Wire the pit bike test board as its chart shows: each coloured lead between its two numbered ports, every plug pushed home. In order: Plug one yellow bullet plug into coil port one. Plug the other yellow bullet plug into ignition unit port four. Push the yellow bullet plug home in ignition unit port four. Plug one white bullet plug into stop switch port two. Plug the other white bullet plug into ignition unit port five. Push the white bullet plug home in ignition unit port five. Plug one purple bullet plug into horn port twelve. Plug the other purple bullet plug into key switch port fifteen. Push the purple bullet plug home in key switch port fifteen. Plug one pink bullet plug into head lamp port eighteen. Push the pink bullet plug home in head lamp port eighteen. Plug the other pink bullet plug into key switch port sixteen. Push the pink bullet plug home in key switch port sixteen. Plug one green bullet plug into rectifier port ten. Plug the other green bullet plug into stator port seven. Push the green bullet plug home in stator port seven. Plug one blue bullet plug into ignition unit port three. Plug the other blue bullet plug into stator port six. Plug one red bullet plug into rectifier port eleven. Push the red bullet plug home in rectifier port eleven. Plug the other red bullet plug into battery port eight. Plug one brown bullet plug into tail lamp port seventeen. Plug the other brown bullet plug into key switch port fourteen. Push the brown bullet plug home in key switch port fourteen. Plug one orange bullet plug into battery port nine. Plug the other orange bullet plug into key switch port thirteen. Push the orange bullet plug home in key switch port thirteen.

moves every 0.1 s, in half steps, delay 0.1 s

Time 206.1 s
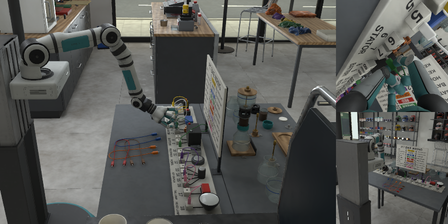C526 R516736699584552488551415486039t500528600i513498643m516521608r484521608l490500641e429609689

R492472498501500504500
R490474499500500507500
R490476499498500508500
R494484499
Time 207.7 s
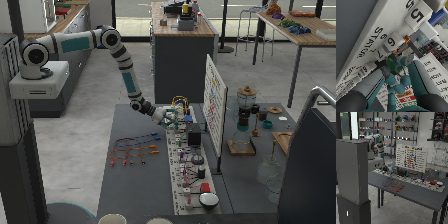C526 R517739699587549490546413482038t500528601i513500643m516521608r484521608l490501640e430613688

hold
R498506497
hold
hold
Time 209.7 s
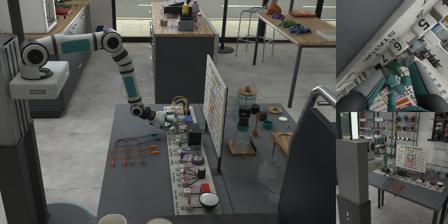C526 R517742699587548502548413488038t500528600i514502642m516521608r484521608l490504639e433615683

R496510501498518501500
R495510496499498503500
R494506492499484503500
R496500491499478503500
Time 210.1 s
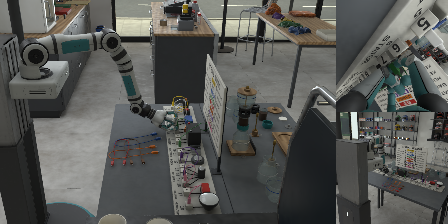C526 R517742699587549497548413486039t500528600i514502642m516521608r484521608l490505639e431616686

R497496492500474500500
R497494492500476500500
R497496495501484502500
hold
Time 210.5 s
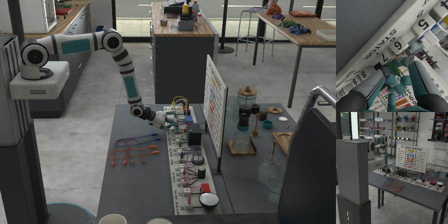C526 R517741698587549510549413493038t500528600i514500643m516521608r484521608l490502640e433614681

hold
Ri506498500l494498500
Ri505497500l495497500
Ri505497500l495496500
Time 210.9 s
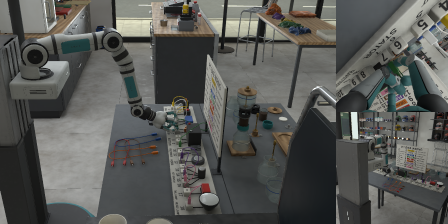C526 R517741698586549511550414494039t500528600i516499642m516521608r484521608l488501640e434614680

Ri506496501l493496501
Ri502497502l495496504
Ri498499502l501498502
Ri495500501l504499501
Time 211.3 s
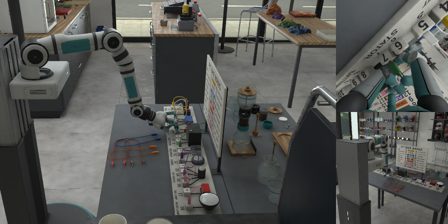C526 R517742698586549511550414494038t500528601i521495644m516521608r484521608l481496642e434614680

Rt500500499i496500501l503500501
Ri499499502l501500502
hold
Rl500499502
Rt500500501l500498502
R499494498
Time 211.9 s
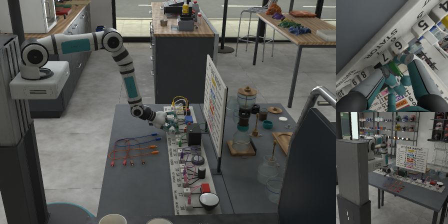C526 R517742698586549511550414494038t500528599i518494647m516521608r484521608l485496644e434614680

R497472499l498497503
R498454501l496497503
R500464500499500498500l498500501
R499486498t500500499
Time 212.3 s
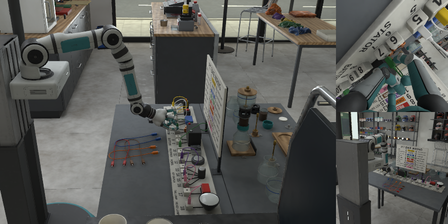C526 R517735699586549511550414494038t500528601i518494647m516521608r484521608l482493648e433608680

R499496498500500500500l500501499
hold
Ri494502500l506502500
Ri488504493l512504493
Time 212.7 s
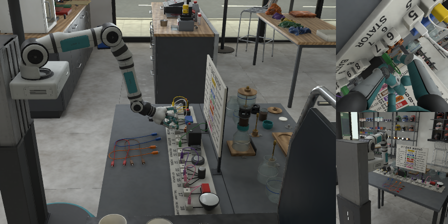C526 R517735699586549511550414494038t500528599i518494647m516521608r484521608l482494647e433607680

Rt500500501i488504493l512504493
Ri488504493l512504493
Ri488503492l512503492
Ri488502492l512502492
